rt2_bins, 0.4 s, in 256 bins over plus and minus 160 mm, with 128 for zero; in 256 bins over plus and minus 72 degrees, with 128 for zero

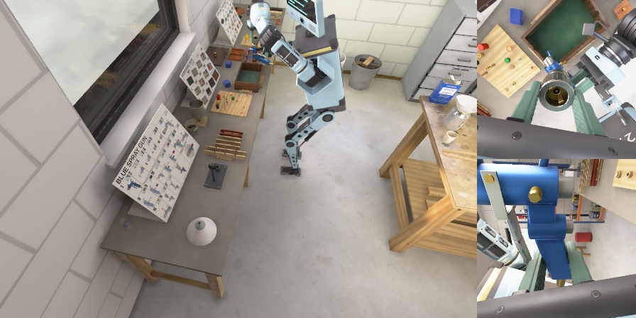R 360 -53 1046, -7 99 -8, 25 -5 -97, 28. L 438 -71 1193, 0 -1 -100, -83 -56 0, 44. Base. Camera 255 1608 2079, 10 -60 -79, -98 -18 1

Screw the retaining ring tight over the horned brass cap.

0 128 128 128 128 128 128 254 128 128 122 128 128 128 168 128 128 128
